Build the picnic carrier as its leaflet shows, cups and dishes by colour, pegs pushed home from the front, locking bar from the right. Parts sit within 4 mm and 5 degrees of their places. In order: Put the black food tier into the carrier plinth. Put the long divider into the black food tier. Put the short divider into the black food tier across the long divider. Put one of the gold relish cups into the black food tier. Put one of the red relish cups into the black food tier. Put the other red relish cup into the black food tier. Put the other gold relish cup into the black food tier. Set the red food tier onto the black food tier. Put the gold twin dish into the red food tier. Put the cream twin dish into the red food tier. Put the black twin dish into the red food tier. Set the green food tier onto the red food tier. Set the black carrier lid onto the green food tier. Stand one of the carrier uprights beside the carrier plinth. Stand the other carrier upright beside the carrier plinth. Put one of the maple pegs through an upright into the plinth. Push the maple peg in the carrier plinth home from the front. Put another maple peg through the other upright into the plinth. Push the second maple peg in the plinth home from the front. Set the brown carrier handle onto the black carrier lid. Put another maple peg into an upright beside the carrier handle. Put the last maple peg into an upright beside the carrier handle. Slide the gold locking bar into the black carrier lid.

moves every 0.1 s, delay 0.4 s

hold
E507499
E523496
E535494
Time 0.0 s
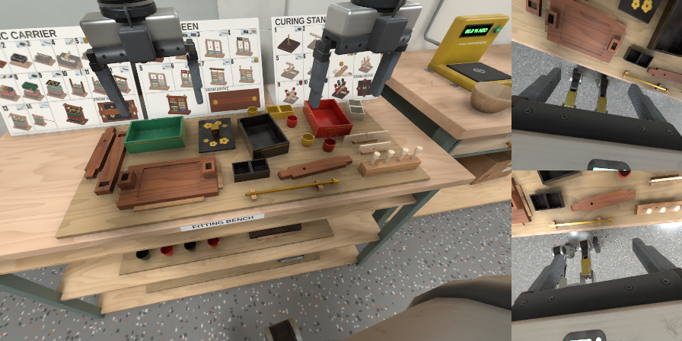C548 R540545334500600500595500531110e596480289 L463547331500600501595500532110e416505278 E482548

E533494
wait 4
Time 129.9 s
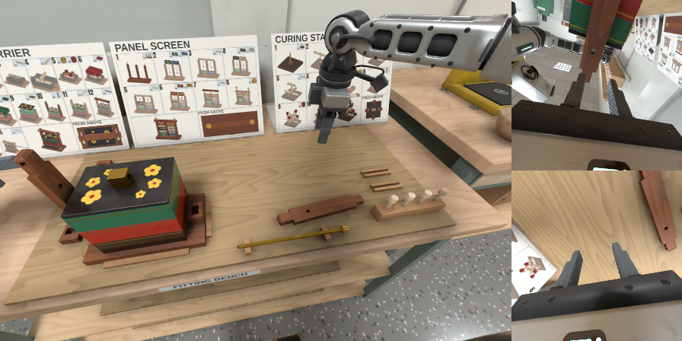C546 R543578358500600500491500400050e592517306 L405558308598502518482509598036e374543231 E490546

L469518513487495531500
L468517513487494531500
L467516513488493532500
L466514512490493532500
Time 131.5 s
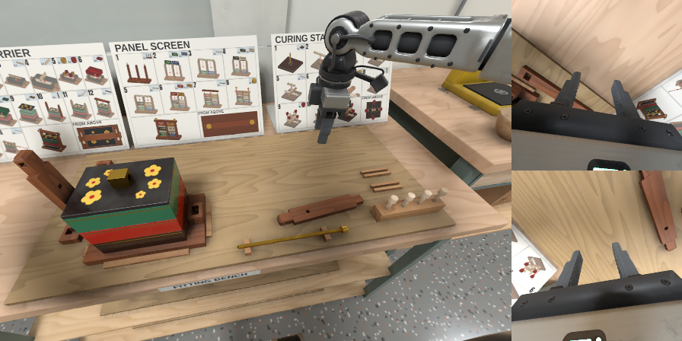C546 R543579358500600500491500400050e592517306 L360578326500600500435500576052e381529257 E490546

B500500486
B500500469
L502500501500501501500 B500500453
R502500500 B500500442
L501500501 B500500435
R501500499 B500500434
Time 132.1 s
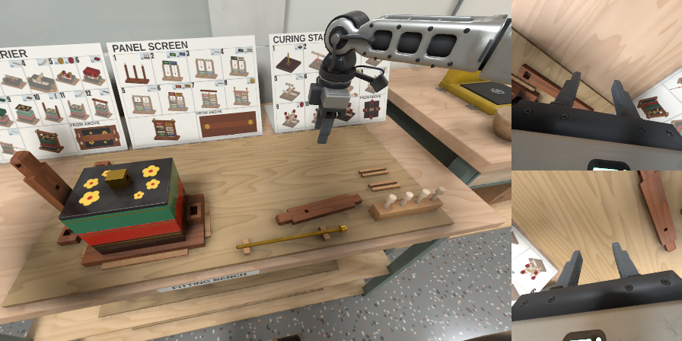C546 R543579358500600500491500400050e592517306 L361579326500600500436500576052e381529257 E490546

B500500437
R500500500 B500500444
B500500456
R499500500 L499500499 B500500472
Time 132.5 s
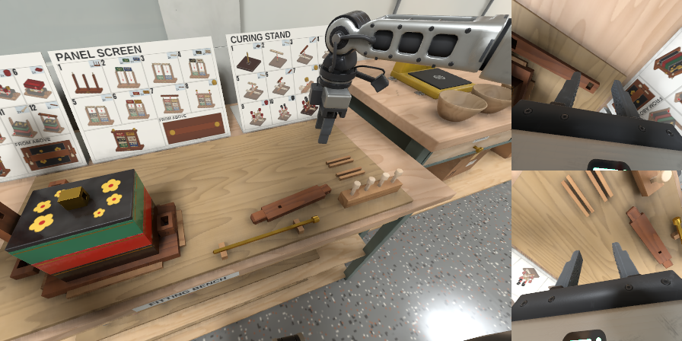C546 R543579358500600500491500400050e592517305 L361579326500600500436500577052e381529257 E490546

R498500500 B499500489
L498500498 B492500499
R499500500 B479500502
B465500501
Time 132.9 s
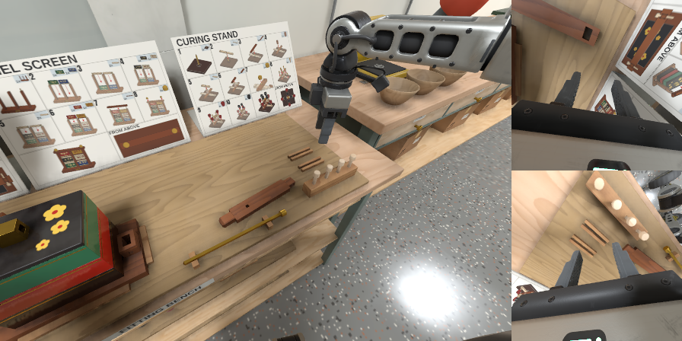C546 R543579358500600500491500400050e592518305 L361579326499600500436500577052e381529257 E490546

B453500500
R500499499 B445500500
B441500500
B442500500
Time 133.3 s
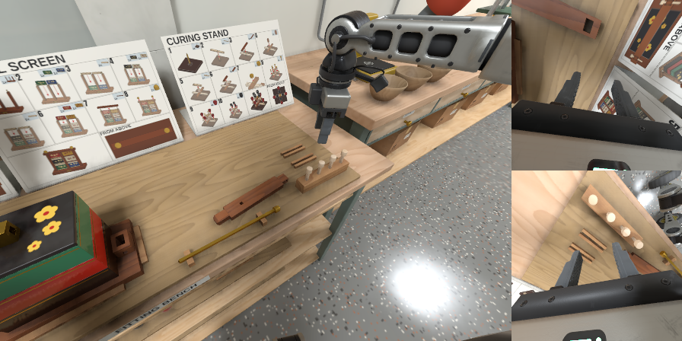C546 R543579358500600500491500400050e592517305 L361579326500600499436500577052e381529256 E490546

B447500500
L500501501 B456500500
B468500500
B483500500
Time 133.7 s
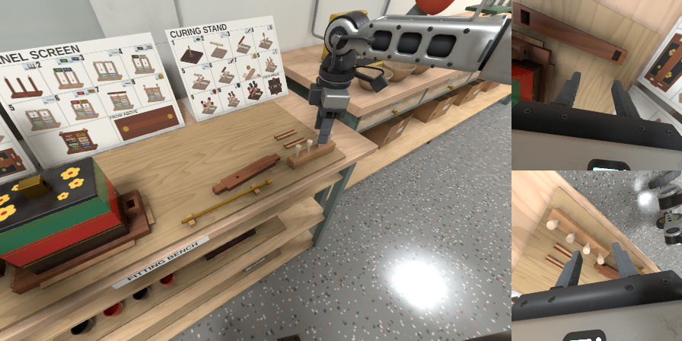C546 R543579358500600500491500400050e592518303 L361579326500600500436500577052e381529254 E490546

B495500503
B501500513
B502500527
L498500498500499500500 B501500542
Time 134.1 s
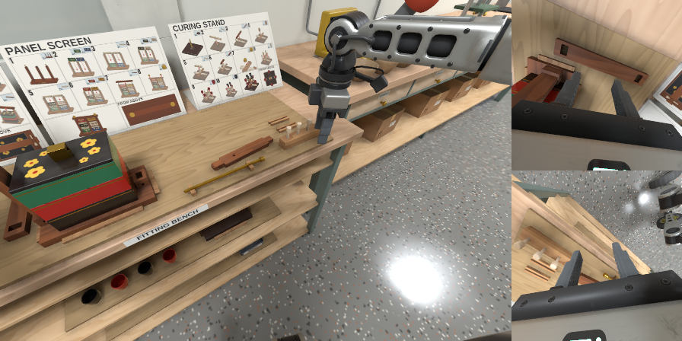C546 R543579358500600500491500400050e592518306 L360578326500600500436500577052e381529257 E490546

R498500500 B500500554
L499500499 B499500563
B499500569
L500500499 B499500571
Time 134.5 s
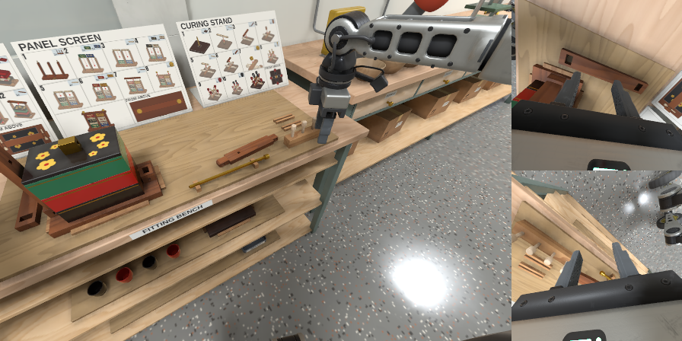C546 R543579358500600500491500400050e592518305 L361579326499600500436500577052e381529257 E490546

B500500570
B500500565
B500500557
B500500546
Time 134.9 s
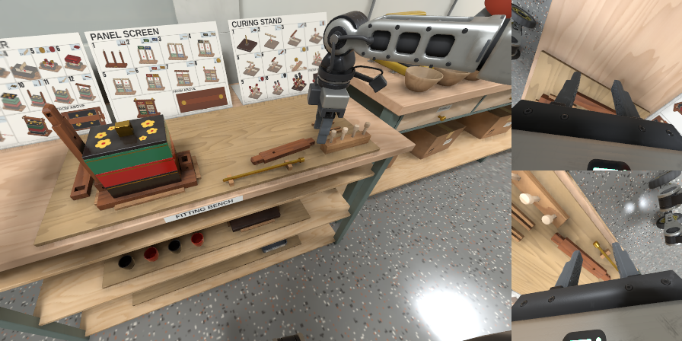C546 R542579358500600500491500400050e589518308 L360579326499600500436500576052e379529253 E490546

B500500533
R501500500 L501500501 B500500518
L501499502
R502500500 L502499502
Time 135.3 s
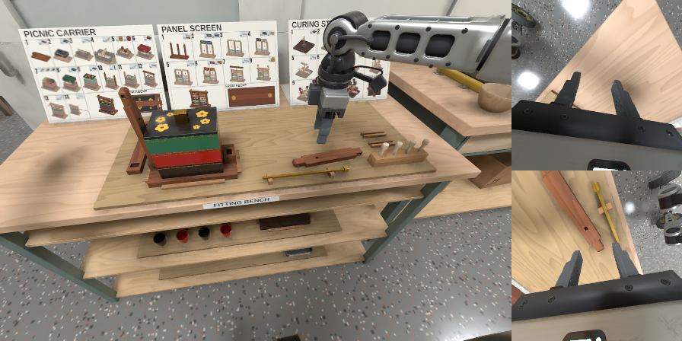C546 R542579358500600500491500400050e591518306 L360579325500600500436500577052e381529256 E490546

L501500501
hold
hold
hold
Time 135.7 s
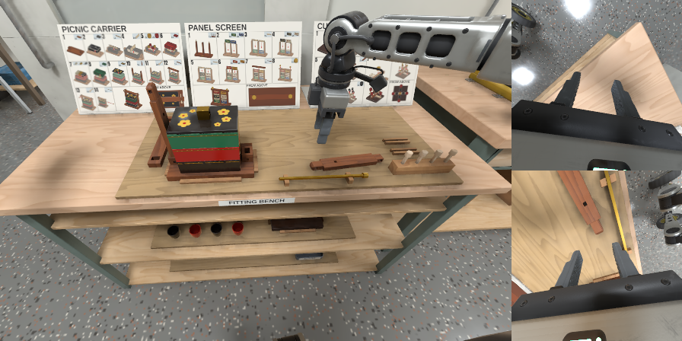C546 R543579358500600500491500400050e592518306 L360579326500600500436500576052e381529257 E490546

R503503500500499497500
R507506501501497492500
R513511502501495486500
R518516503502493480500
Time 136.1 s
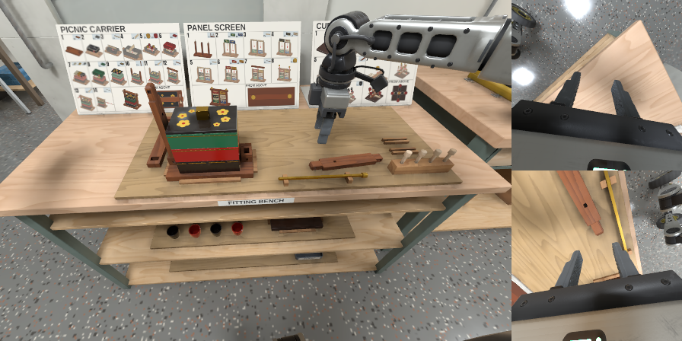C546 R543579358500600500491500400050e592518306 L361579326499600500436500576052e381529257 E490546

R524520503502491474500
R526521503501490471500
R524518503501491473500
R520515503501492477500
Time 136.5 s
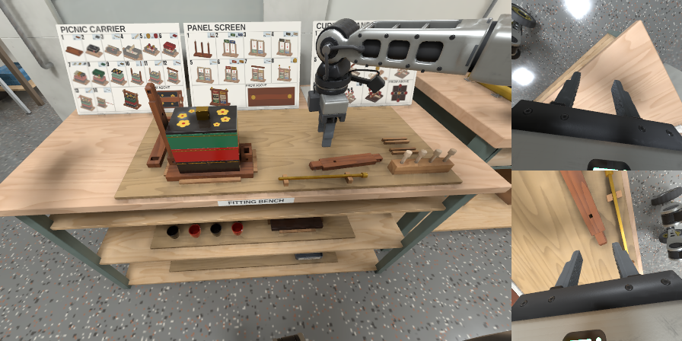C546 R547582359516599502497502400050e589517307 L361579326499600500436500576052e381529257 E490546

R514510502500494483500
R508506501500497490500
R504502500500499496500
hold
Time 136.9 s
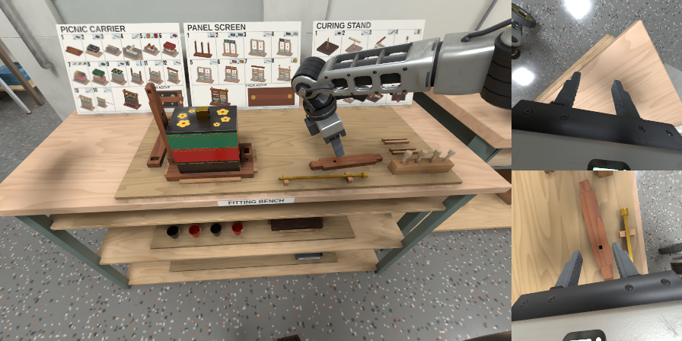C546 R559592360556582509514502401050e579520311 L361579326499600500436500577052e381529257 E490546

hold
hold
R501506499501500500503
R502513499
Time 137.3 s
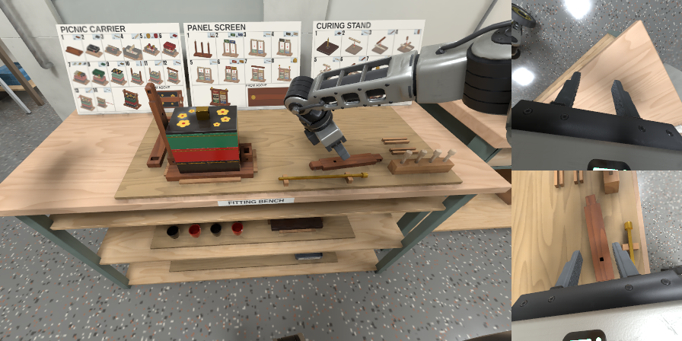C546 R561593360563577510517500401050e576521312 L361579326499600500436500576052e381529257 E490546

R505520499
R506522501
R505518501
R503512500
R501507500
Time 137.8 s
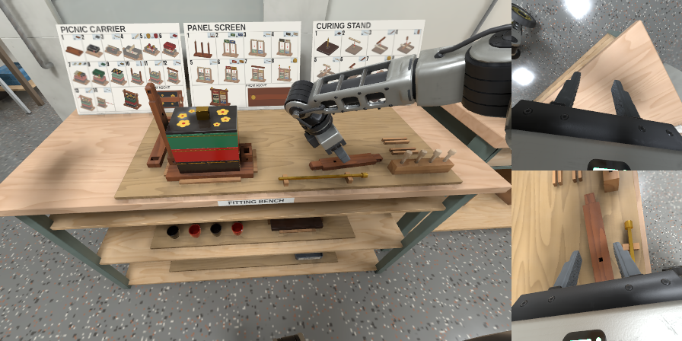C546 R561596360563577511517501401053e577522312 L361579326499600500436500576052e381529257 E490546

R500503500500500500460
R500500500500500500460
R500500500500500500460
R500500500500500500490
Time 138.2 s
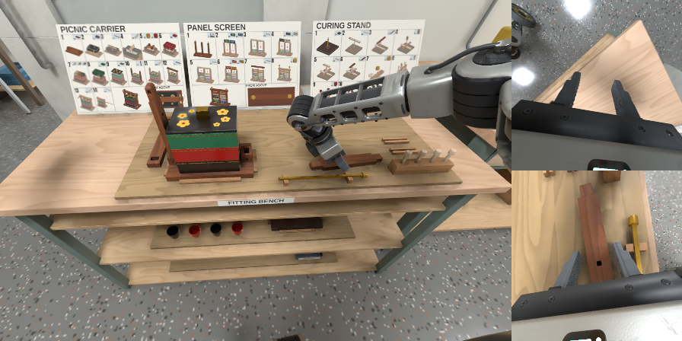C546 R564604360563577511517500401053e576526313 L361579326499600500436500576052e381529257 E490546

R500499500500500500490
R500493500500500500490
R499484500
R497471500500500503500
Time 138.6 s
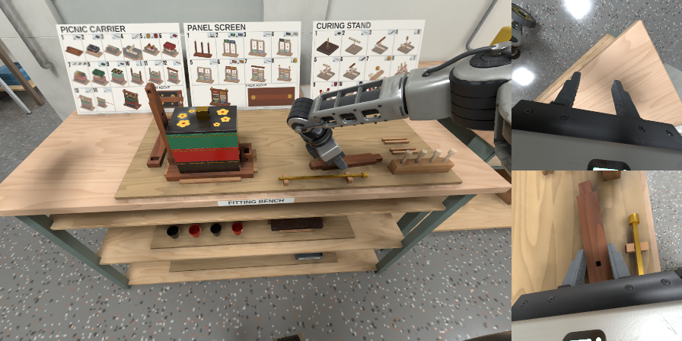C546 R564604360563577511517500401035e576527313 L361579326499600500436500576052e381529257 E490546

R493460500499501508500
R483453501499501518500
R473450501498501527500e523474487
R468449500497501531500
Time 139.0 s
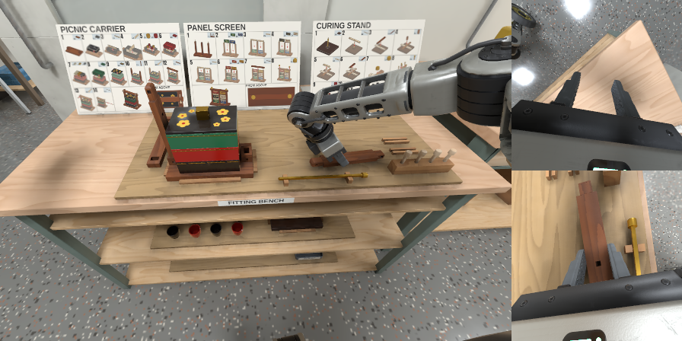C546 R563597360562578511517501401035e578523312 L361579326500600500436500576052e381529257 E490546

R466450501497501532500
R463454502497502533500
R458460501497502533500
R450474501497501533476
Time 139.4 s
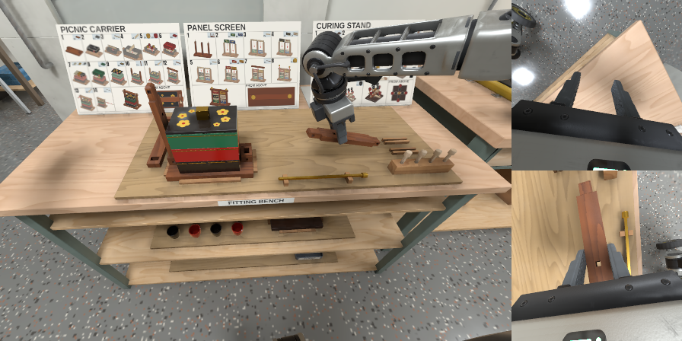C546 R554579361536593509515504401035e585515308 L361579326500600500436500576052e381529257 E490546

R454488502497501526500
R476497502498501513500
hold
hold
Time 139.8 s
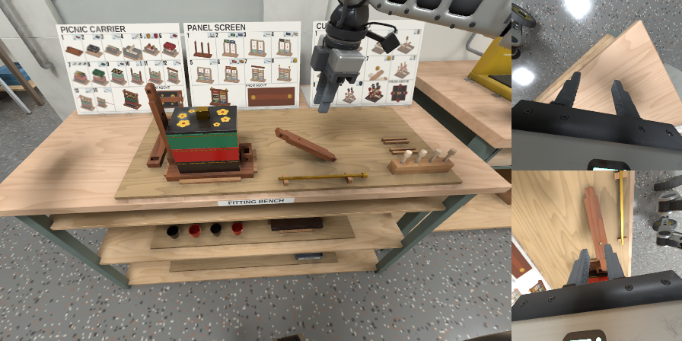C546 R537559361487599505510506401025e591511305 L361579326500600500436500577052e381529257 E490546

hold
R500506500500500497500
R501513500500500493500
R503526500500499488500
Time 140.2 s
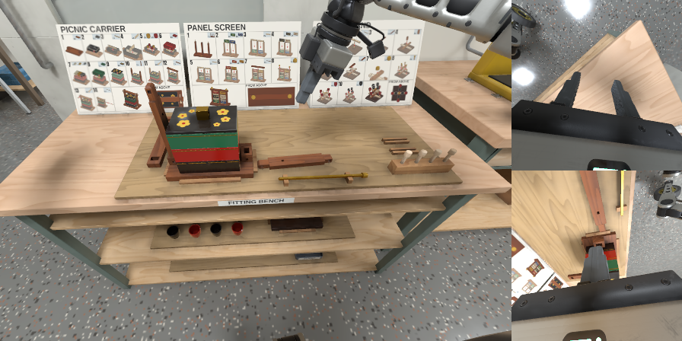C546 R528558362469595502508505400000e591514306 L361579326499600500436500577052e381529257 E490546

R504538500501499482500
R505548500501499477500
R505552500501499474540
R505548500501499475540
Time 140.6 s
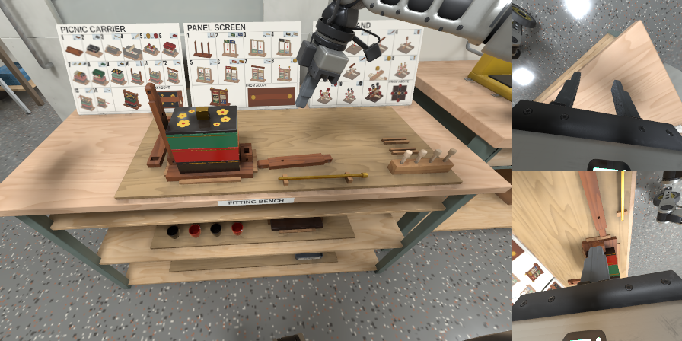C546 R528564362479598502509504401000e588515307 L361579326499600500436500576052e381529257 E490546

R504540500501500479540
R504528500501500485525
R502516500500500491500
R501507500500500496500
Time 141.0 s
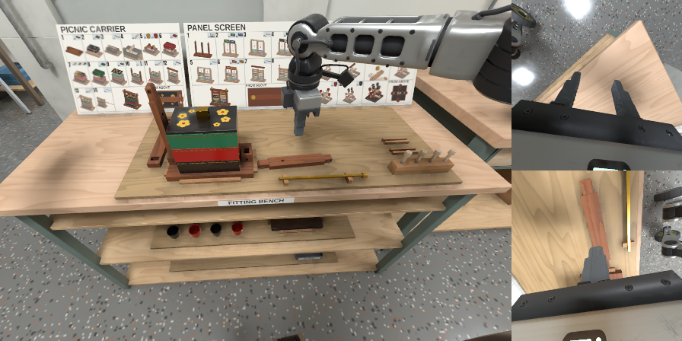C546 R530585362515599503512501401027e575519312 L361579326499600500436500576052e381529257 E490546

hold
hold
hold
R500506500
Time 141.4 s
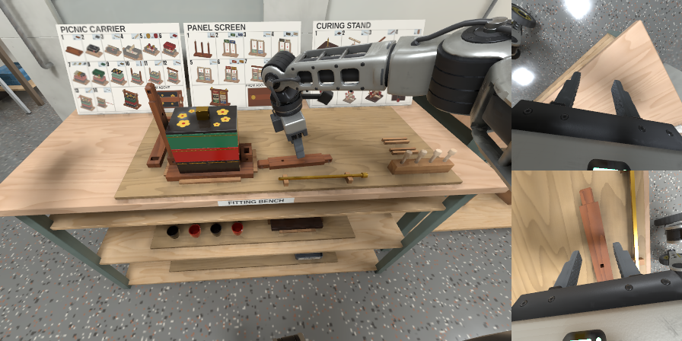C546 R531594362531595504512500401052e567523314 L361579326499600500436500576052e381529257 E490546

R501512500
R502520500
R502523501
R502519501
R501511500
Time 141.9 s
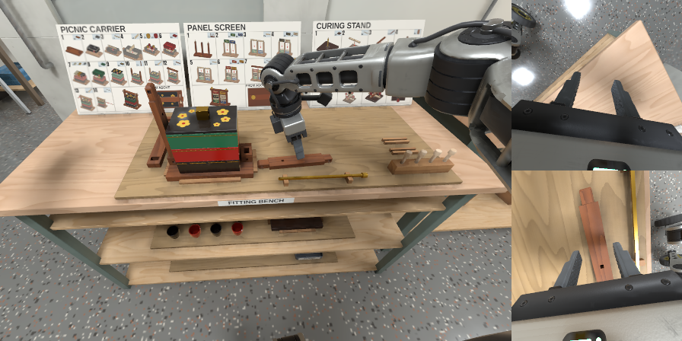C546 R532596362531595504512500401052e567524315 L361579326500600500436500576052e381529257 E490546

R500506500
R500503500500499501460
R500501500500500501460
R500500500500500500462
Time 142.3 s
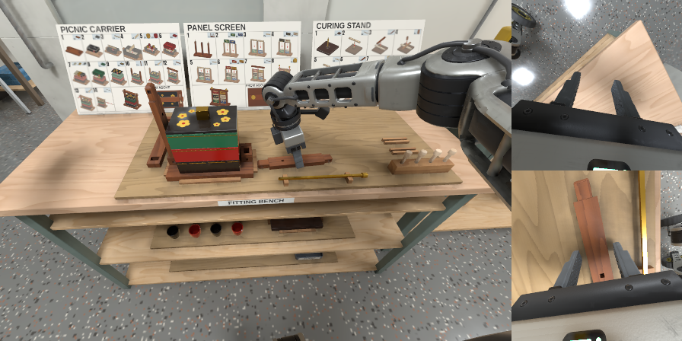C546 R532603362531595504512500401052e567528315 L361579326499600500436500577052e381529257 E490546

R500500500
R500499500
R500493500
R500485500500500501500
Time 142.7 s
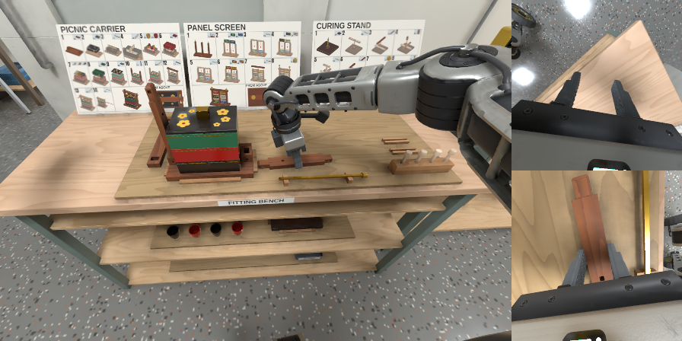C546 R532605362530595504512500401035e567529315 L361579326499600500436500577052e381529257 E490546

R498472500500500504500e509482498
R495461500499501509500
R489459500499501519500
R484463500498501528500
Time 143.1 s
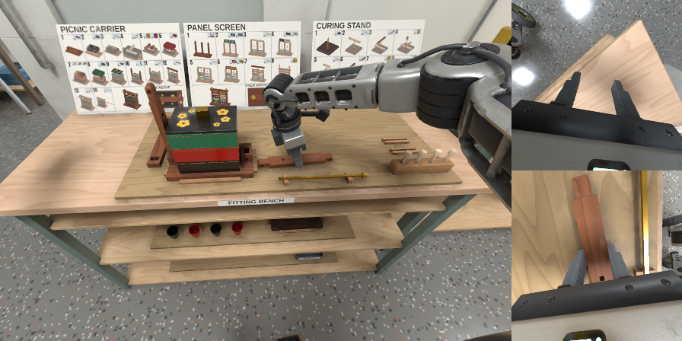C546 R532603362530595504513500401035e567528315 L361579326499600500436500576052e381529257 E490546

R482464500497501532500
R482464500497501533500
R481465500497501533500
R480466501497501533500
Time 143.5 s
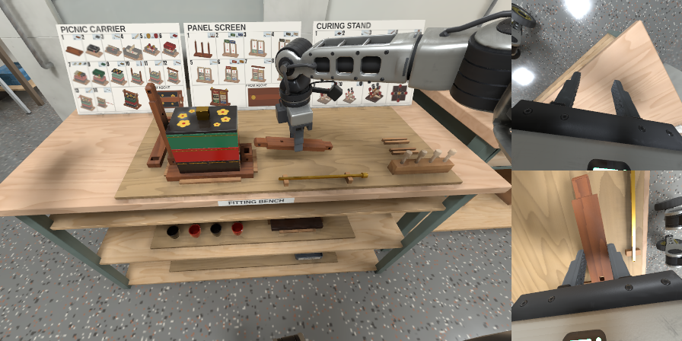C546 R528585362503600502511502401035e578520312 L361579326500600500436500577052e381529257 E490546

R477473504497501532500
R472483505497501532500
R466495503496501532500
R463502501496501532500
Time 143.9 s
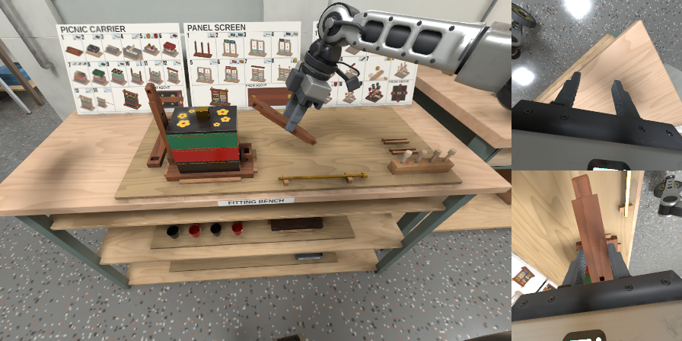C546 R519570362455589498509503400035e590523307 L361579326500600500436500576052e381529257 E490546

R465505499497501530500
R471504498498500525500
R480502499498500518500e492521499
R488501499499500511500
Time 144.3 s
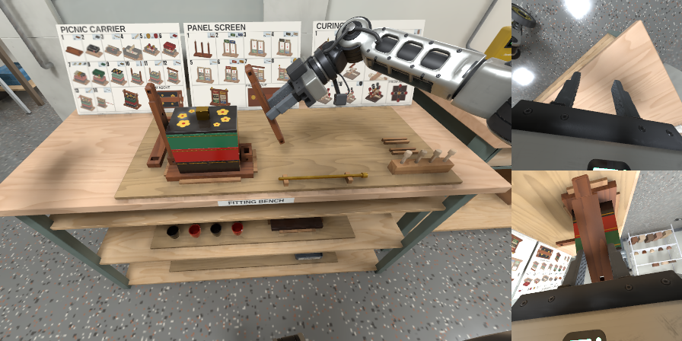C546 R505566363418557495506501400035e591536306 L361579326499600500436500577052e381529257 E490546

R495501499
R499500500500500501500
hold
hold
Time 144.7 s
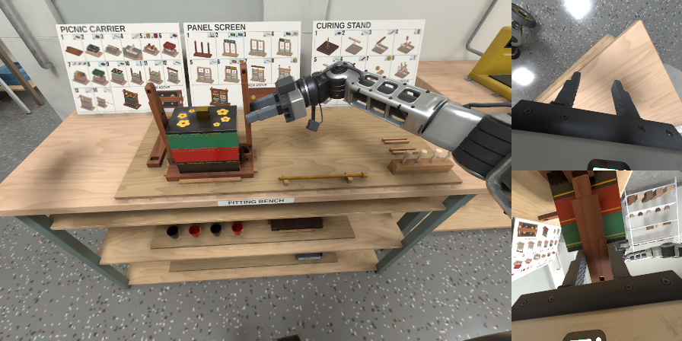C546 R496567363406533495506500400035e588546306 L361579326499600500436500576052e381529257 E490546

R500505499
R500509499
R500511499
R500511499
R500513499
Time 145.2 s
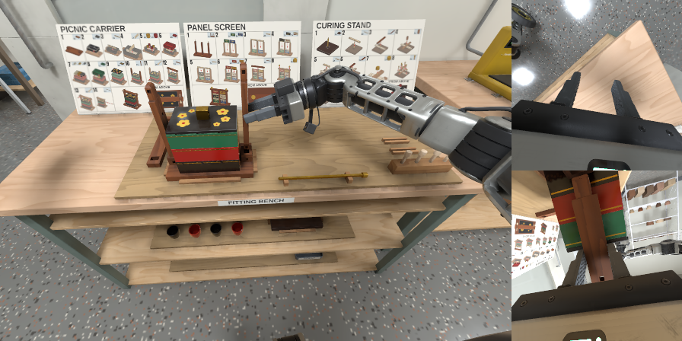C546 R496567363405531495506500400035e587547306 L361579326499600500436500576052e381529257 E490546

R499515499499500500500
R499511499
R500506499
hold
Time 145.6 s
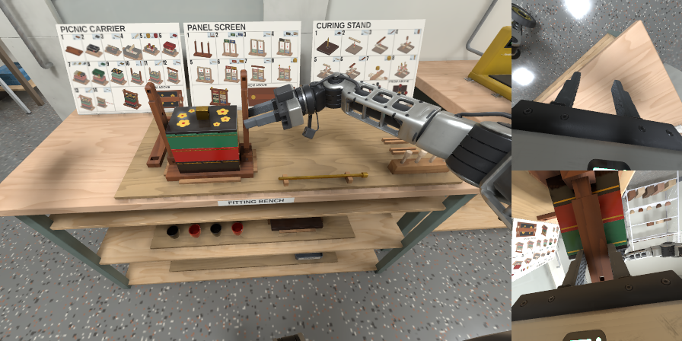C546 R496571363405531495505501400035e587549305 L361579326499600500436500576052e381529257 E490546

R500501499
hold
hold
R500501499499500500517
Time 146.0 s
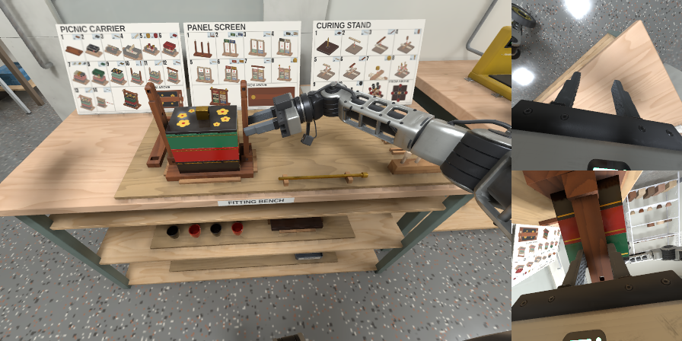C546 R495576363405530495505501400035e586552305 L361579326499600500436500577052e381529257 E490546

hold
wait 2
R504498501
R510496501
R522493501501500499500
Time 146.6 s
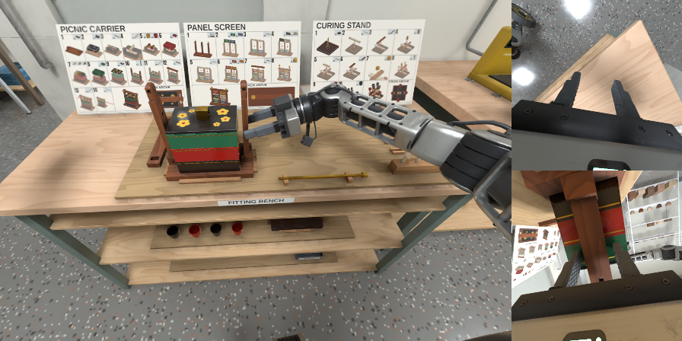C546 R495576362405530495505500400052e586552305 L361579326499600500436500576052e381529257 E490546

R537491501501500497500
R550494501501500492500
R559500498501500484500
R564505496501500477500
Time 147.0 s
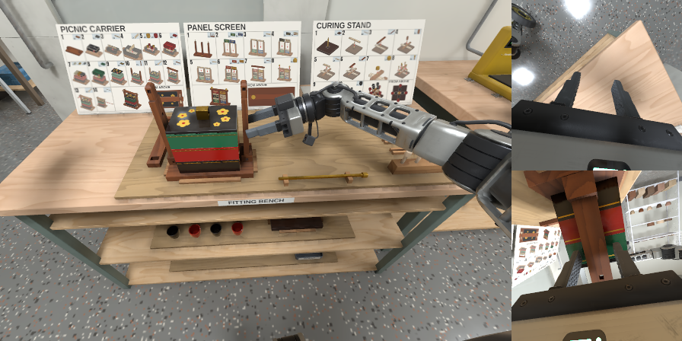C546 R497575363405530495505500400052e587551304 L361579326500600500436500577052e381529257 E490546

R565506495501500475500
R566507496501500474476
R567507496501499474500e516476489
R567506496501499474500
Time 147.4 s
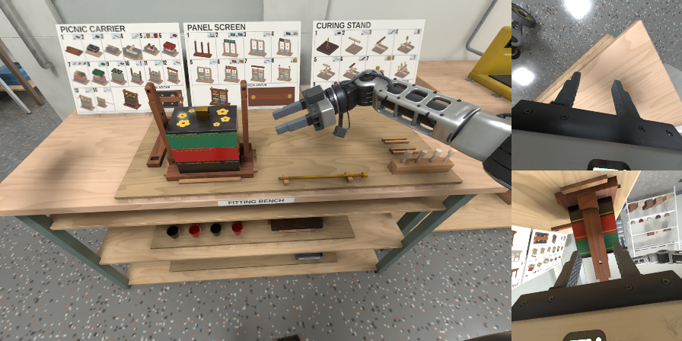C546 R522573362412547496505501400052e602542298 L361579326500600500436500576052e381529257 E490546

R568506496501500474500
R568506496501500473500
R568504496501500473500
R568504496501500474500
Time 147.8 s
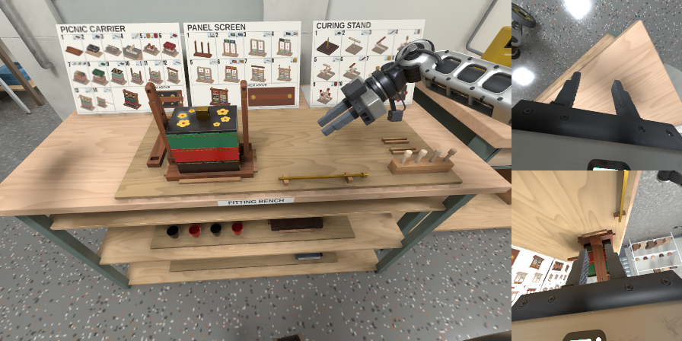C546 R551577360436577497505501400028e609533293 L361579326500600500436500576052e381529257 E490546

R569504496501500474500
R569503496502500473500
R569502496502499473500
R565501496501499475500
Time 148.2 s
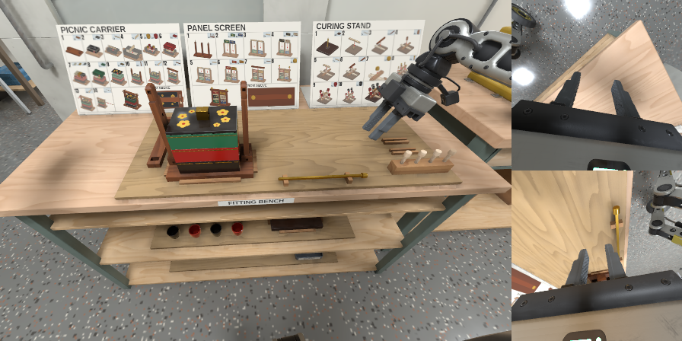C546 R577578358466594498505500400028e613529289 L361579326500600500436500577052e381529257 E490546

R559500497501500477500
R547500498501500482500
R531500499501500488500e502497496
R517500499500500493500
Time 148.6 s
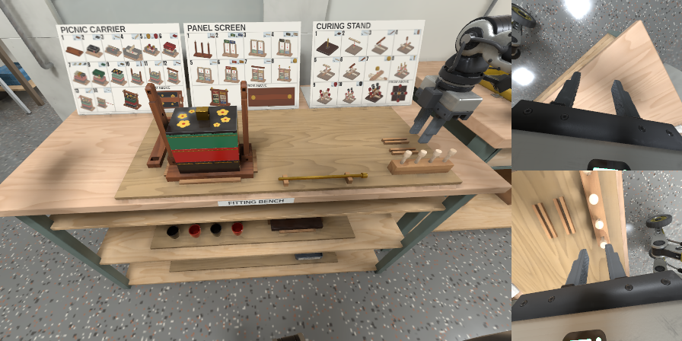C546 R608580356505600500505500400028e616527285 L361579326500600500436500577052e381529257 E490546

R506500500
hold
hold
hold
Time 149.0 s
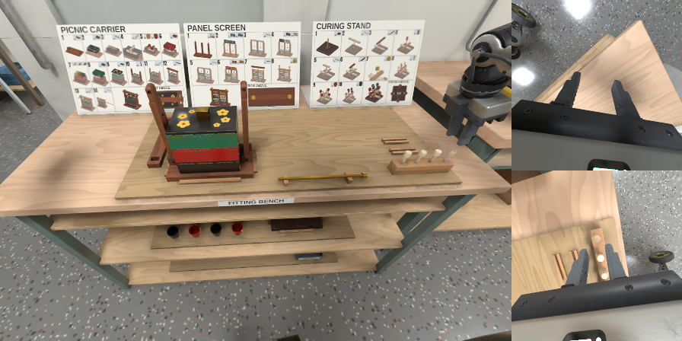C546 R628580355532595501505500400028e618527282 L361579326499600500436500576052e381529257 E490546

R500506500501500500500
R500513500
R502520500
R502523501500501500500
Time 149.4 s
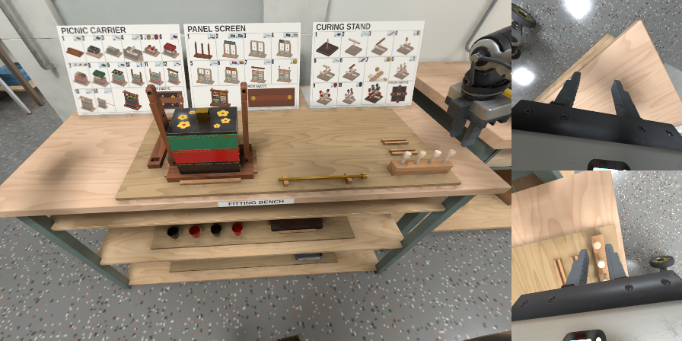C546 R630580355534594501505499400028e618527282 L361580326499600500436500577052e381529257 E490546

R502519501
R501512500
R501506500
R501503500500500500472
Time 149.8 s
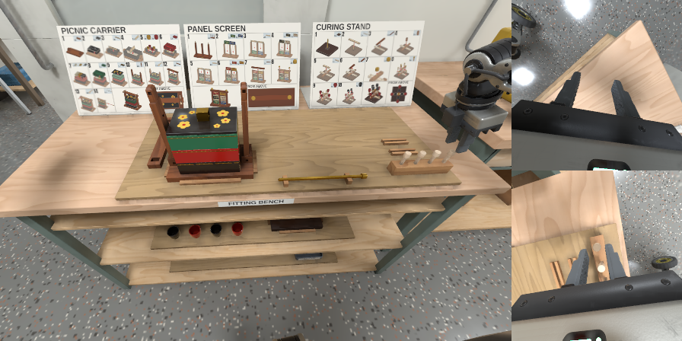C546 R631587355534594502505500400028e618528282 L361580326499600500436500576052e381529257 E490546

R500501500
hold
hold
R500499500
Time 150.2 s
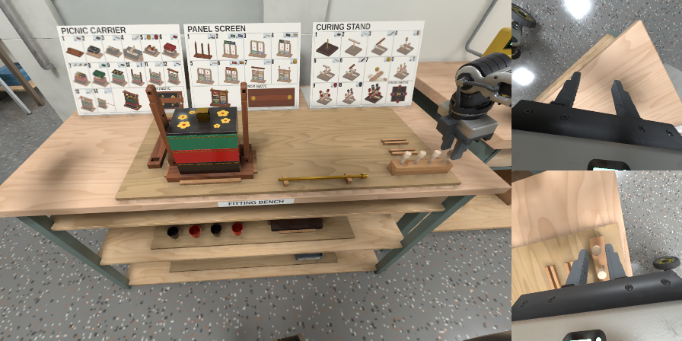C546 R631592355534594502504500400027e618530283 L361580326499600500436500576052e381529257 E490546

R500493500
R500484500
R498473502502500503500
R493468505504499507500
R483480512510498515500
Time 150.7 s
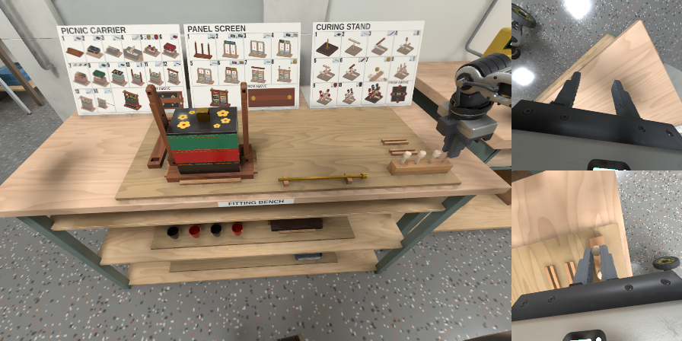C546 R631591355534594501504500400013e618530283 L361580326499600500436500576052e381529257 E490546

R474496518516499523500
R467504520518499528500
R462506519519498529500
R456507518519499529500
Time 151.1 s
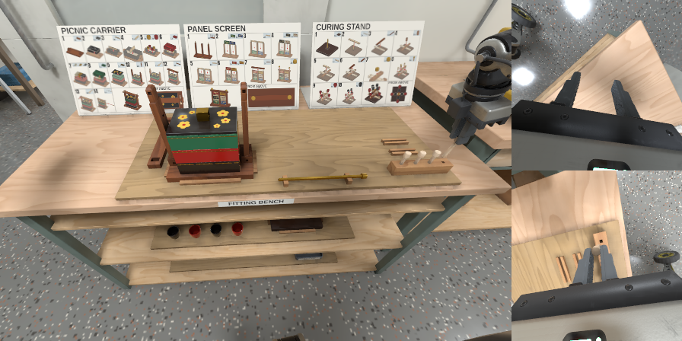C546 R629580357527596507505505400013e619527282 L361580326500600500436500576052e381529257 E490546

R452508516518501530500
R446508513517503530500
R442508510517505530500
R438508505515508529500
